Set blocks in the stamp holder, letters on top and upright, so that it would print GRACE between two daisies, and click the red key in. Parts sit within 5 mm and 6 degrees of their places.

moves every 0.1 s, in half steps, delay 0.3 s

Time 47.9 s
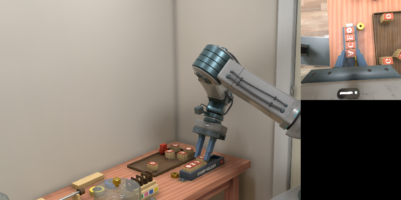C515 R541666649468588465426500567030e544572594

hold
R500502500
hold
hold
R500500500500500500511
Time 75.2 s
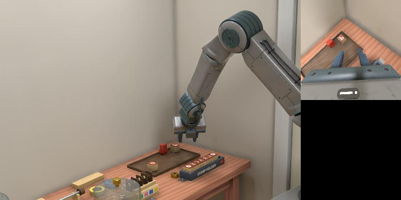C515 R530657678493576565599498513041e560549585

R459492523509466504500
R459496526509462504500
R458498527511460505500
R459502526512462508500
R461502522511462509500
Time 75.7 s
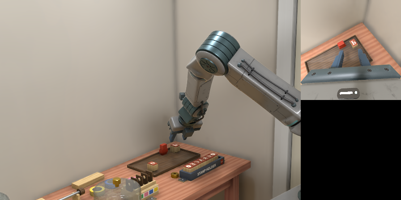C515 R521657683473573563591499540041e543564575

R469504518509466508500
R478502515507472507500
R486500507507480504500
R496500502
hold
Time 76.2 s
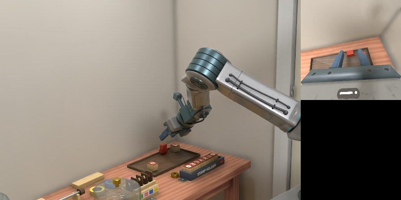C515 R511657689450565556574499567041e538573581

hold
hold
R493518507499500502493
R487534513e487534516
R488542514e484540513
R494536506
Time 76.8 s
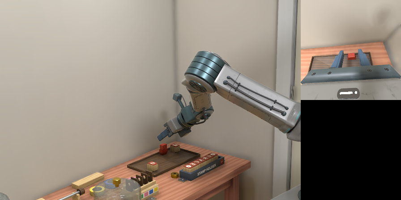C515 R510657689445563554570499572041e538575583

R497526501
R498520499
R500510500
hold
R502500501
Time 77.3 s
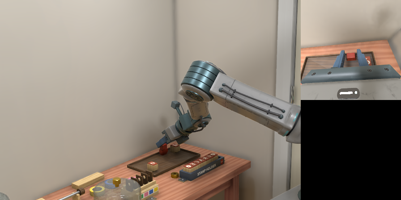C515 R508666691445563554569499572034e535582585

hold
R500500500
R500498500500500500465
hold
R500500500
hold
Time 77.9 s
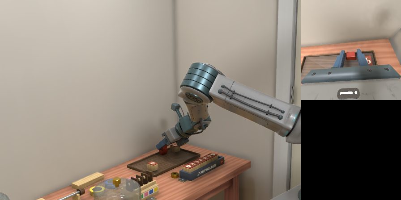C515 R508667691445563554569499572034e535582586

R500496500
R500486500
R500474500
R500466500
R504462498500506500500
R511460495500514500500e506472473
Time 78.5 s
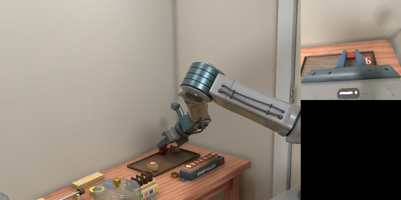C515 R508665691445563554569499572023e536580585

R520464492500524500500
R530472486501532498500
R537482484500538500500
R543492478500540500500
R546498477500540500500
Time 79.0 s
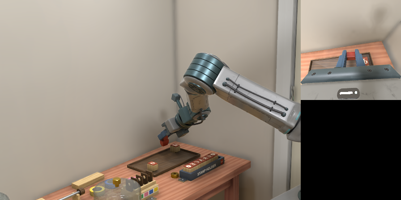C515 R511656690451563560577499563023e538573578

R549500477500540500500
R548500479500540500500
R548500479498540499500
R547500476498540499500
R547500476500540500500
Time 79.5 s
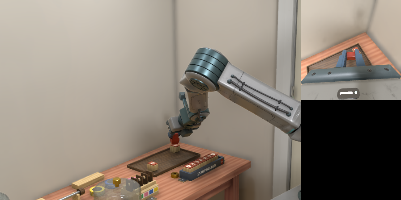C515 R522654685474563573594499534023e538569567

R547500476501540498500
R546500477501540498500
R546500477500540500500
R547502476500538500500e516478505
R547500476498538499500e520472513
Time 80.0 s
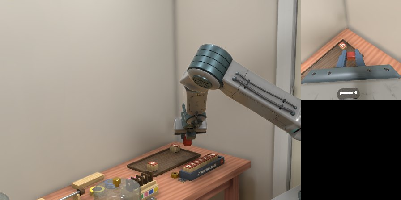C515 R534654679501563578600499499023e539566561

R546498477500540500500e520474518
R547502476500540500500e516482520
R545504475500540500500e515484522
R547504476498540499500e516484527
R543502478499540502500e517484533
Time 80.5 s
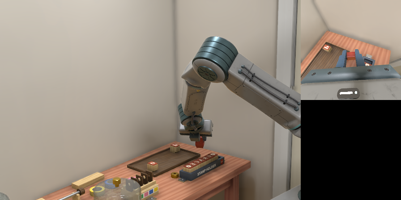C515 R546654673527563573594499466023e543561564

R536502481500536500500e514490530
R525502483500530500500e509496527
R514502490498520499500e507498522
R507502497e503498514
hold
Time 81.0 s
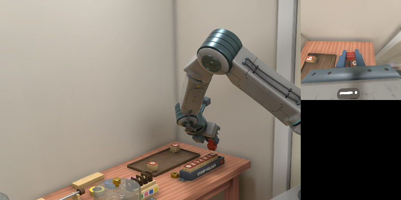C515 R556655667549563560578499437023e546558571

R502500501500500500500
R500500500
R502500501
R505508503
R507516507
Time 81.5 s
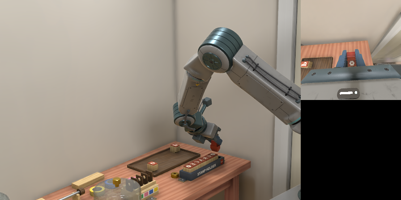C515 R557655666553563557574499432023e547558572

R506526506
R501528503e490518512
R500528500e493514514
R500524500e497510515
R500520500e495510511
R498518499e494512506
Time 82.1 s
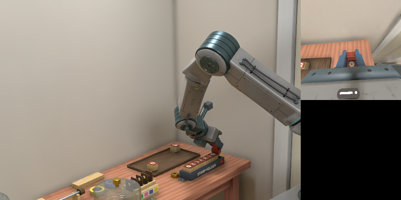C515 R558660667553563557574499432023e545561575

R500518500e491514503
R500520500e491516503
R500524500500500500500e489516505
R500530500
R500532500
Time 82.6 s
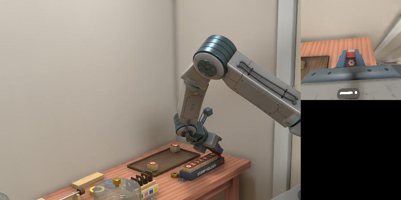C515 R558664667553562557574499432023e543563576

hold
hold
R500520500
R500508500
R500502500
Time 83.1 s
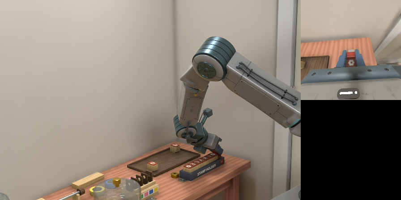C515 R558664667554561558574500432023e543564576

R500496500
hold
hold
R500502500
R500510500
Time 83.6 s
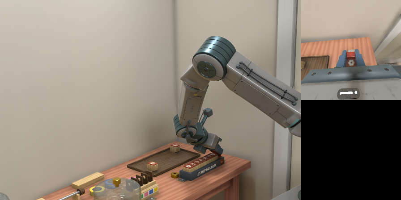C515 R558664667554561558574499432023e543563576

hold
R500510500497500501518
hold
hold
hold
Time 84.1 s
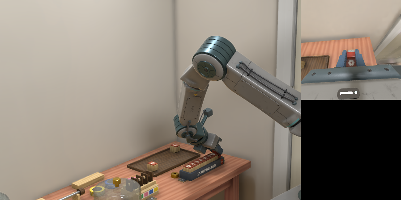C515 R558665667553562558574499433038e543564576

hold
R500492500
R500482500
R501468498
R504458493
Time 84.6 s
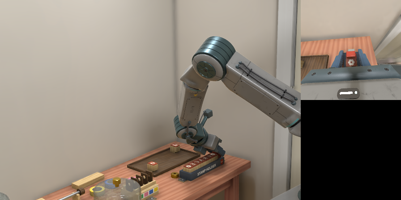C515 R558665667553562557574499433041e543563576

R512444482
R521438468
R530436450
R540438435
R546444423
